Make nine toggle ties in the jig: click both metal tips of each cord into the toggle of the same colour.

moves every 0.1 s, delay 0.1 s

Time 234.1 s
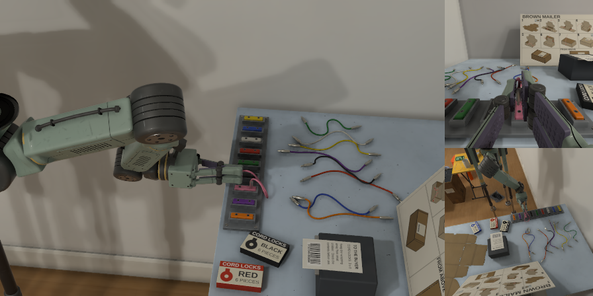C540 R507735514599500489489500401007e471663473

R498507499e501499513
R499507499e500499515
R500507499e501501512
R500510500e502503513
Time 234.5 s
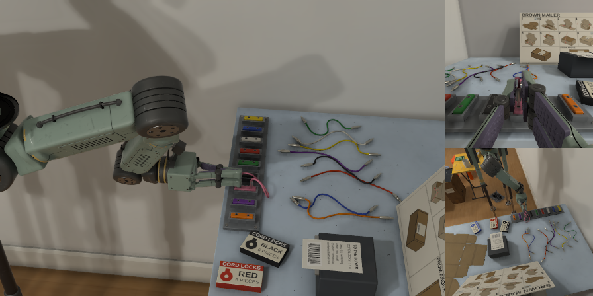C540 R506738514599500489489500401007e471663477

R500511500e502504514
R500511501
R501511501
R501508500
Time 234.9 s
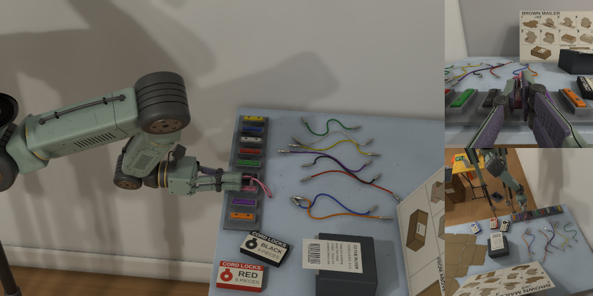C540 R506741514599499489489500401008e472664482

hold
hold
R500503500
R499501500500500502513
R499500500
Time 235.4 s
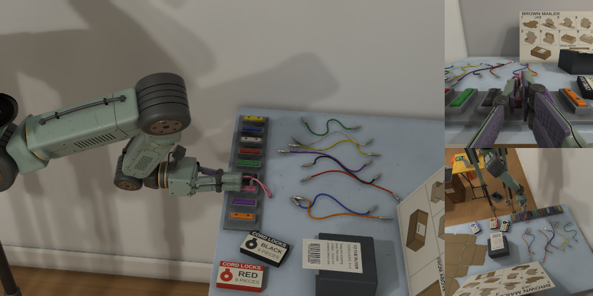C540 R506741514599499489489500401007e472665482

hold
hold
hold
hold
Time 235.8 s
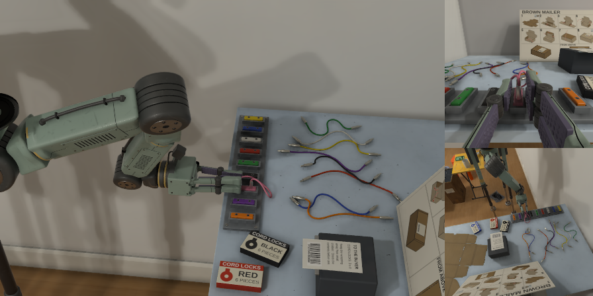C540 R506741514599500489489500401020e472664482

hold
hold
R494497501501499502500
R489493501501499505500e495490490
R493485501501500512500e486473469
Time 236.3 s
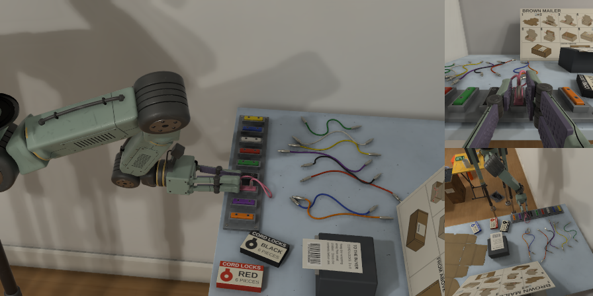C540 R505740514599502490490501401020e472663481

R500478501501500520500e474464444
R505475501501500525516e467470425
R516478503499498530500e463483422
R528481506497496535500e467496430
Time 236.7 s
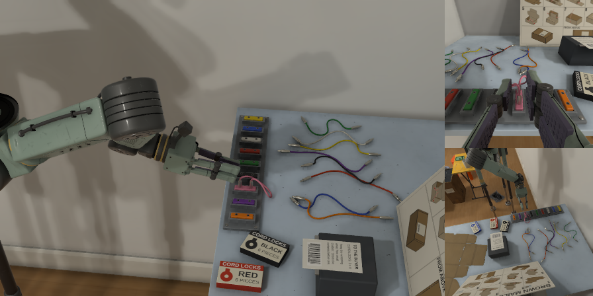C540 R505731515594533489489498401024e463652460

R537485511496493537500e484517450
R542490517497492538500e509540475
R545494521498491537500e527553499
R542499523499490533500e533549520
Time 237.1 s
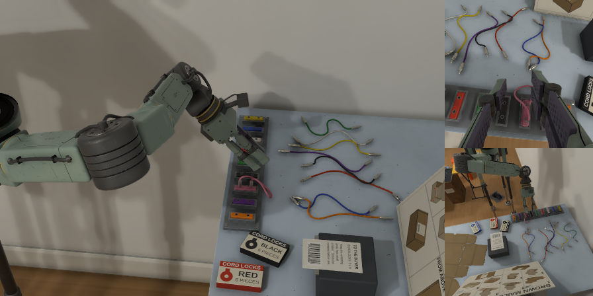C540 R521726521564577493501490401036e457658439

R539502523499490530500e532534538
R535505521499491524500
R534506521500492520500
R533507520500493518500
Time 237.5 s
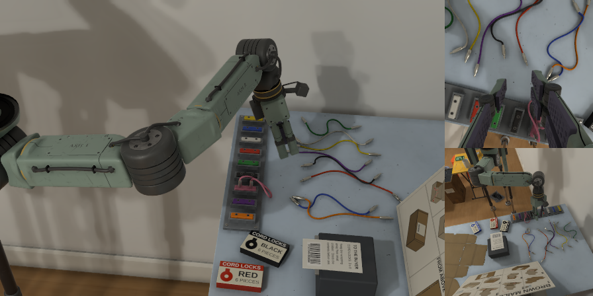C540 R537726530526596499519493402036e470674453

R529509517500494515500
R525511514500495511500
R524512512500497508500
R520511511500498505500
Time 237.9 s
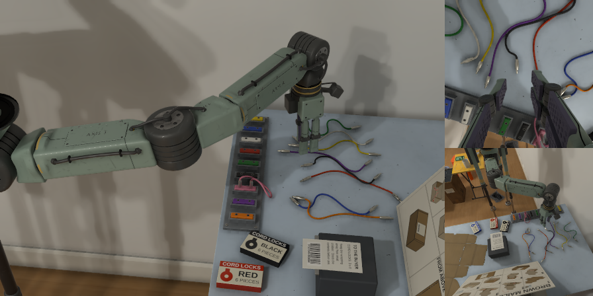C540 R549730537504600501528500404036e477681477

R516510508499499502500
R510507504
R505502501499500499500
hold
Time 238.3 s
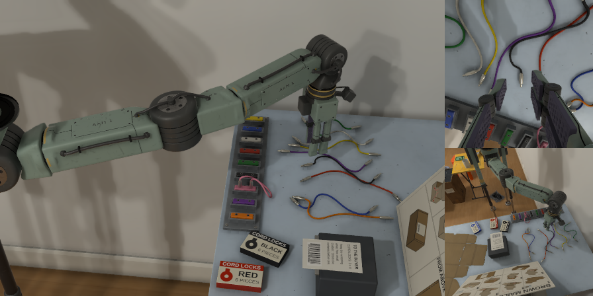C540 R555734541500600502529502404036e477684496

hold
hold
hold
R501514501499501500486
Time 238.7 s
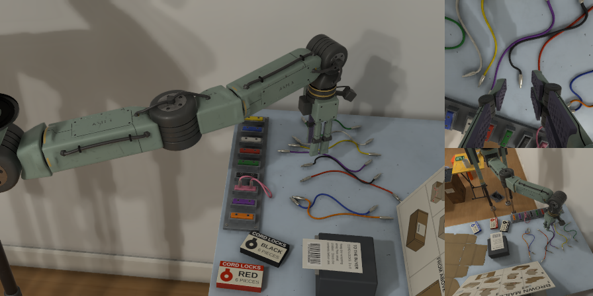C540 R555734540500600501529501404036e476684496

R501527502498501500500
R500532502
R500527500e502510494
R500517499
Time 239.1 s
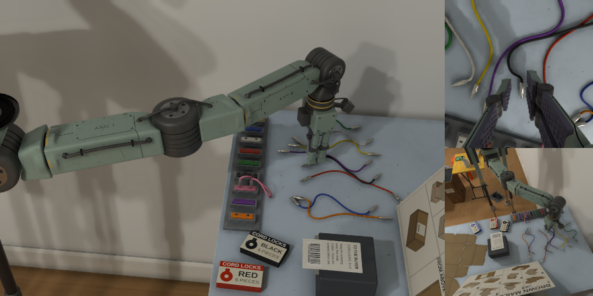C540 R555745541500600499528499404022e477689496

R500508500500500500493
R501503498
R502502496
hold
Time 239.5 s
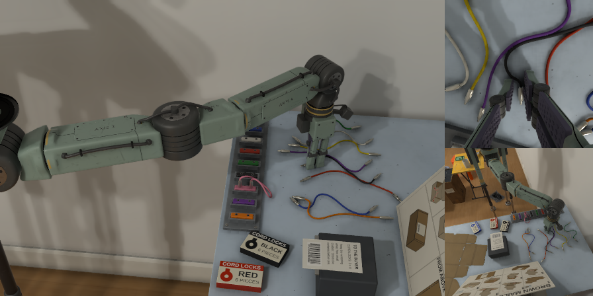C540 R555748541500600500529500404015e477691495

hold
R500502499500501500484
hold
hold
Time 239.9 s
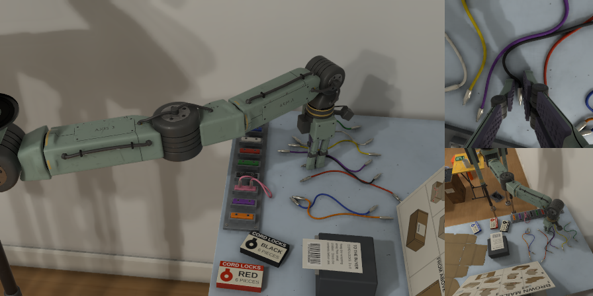C540 R555748540500600500528500404009e477691495

hold
hold
hold
hold
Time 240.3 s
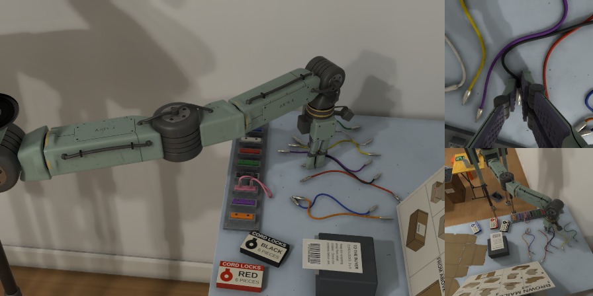C540 R555748540500600500528500404006e477691495

hold
R500494499
R500485498500500499500
R499471494499501494500
R498463489499503489500
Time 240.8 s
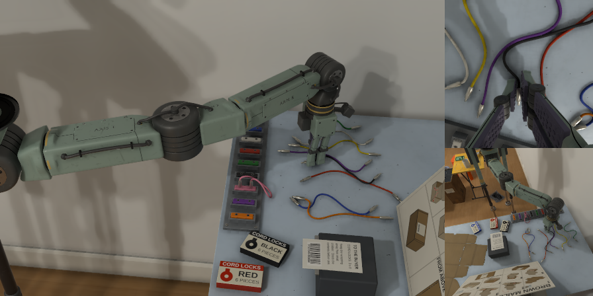C540 R556744539502600500527499404006e477689494

R495464482499503484500e496473441
R492474477500503482500e491474437
R490480474500503480500
R489482473500503479500
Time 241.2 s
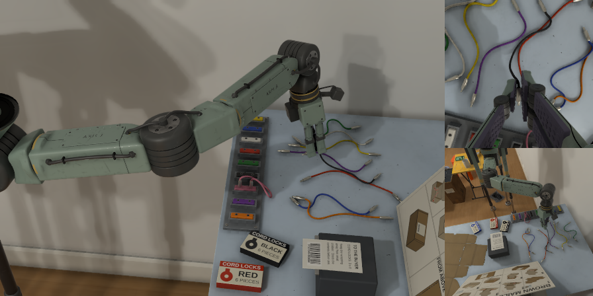C540 R553730531527596497521491403006e476679471

R485486472500503476500
R481491472502503473500
R478494471503503471500
R473495479504502468500
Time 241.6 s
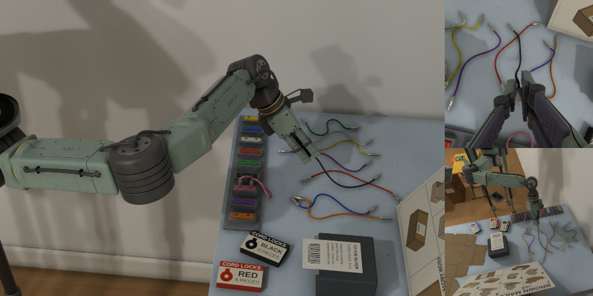C540 R547725518561579496512486402006e466671445

R467494494505501465500e480495472
R462494504507501462500e491505484
R459497514508500463500e508524500
R457502522509500462500
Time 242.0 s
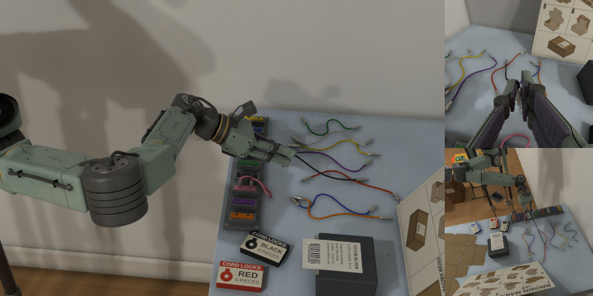C540 R532722516592538500504491400006e457671431

R458510524509500468500
R466524518505500481500
R476532510502500491500
R489527504
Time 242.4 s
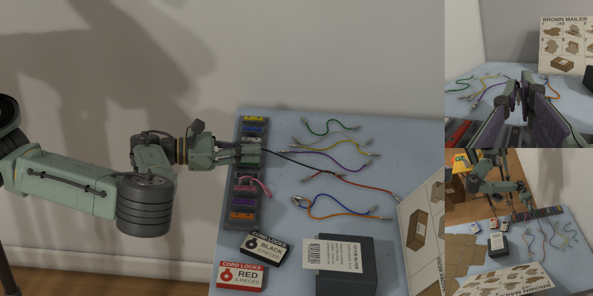C540 R516729524600501503503500400006e467687440

R497517502
R500508501
hold
hold
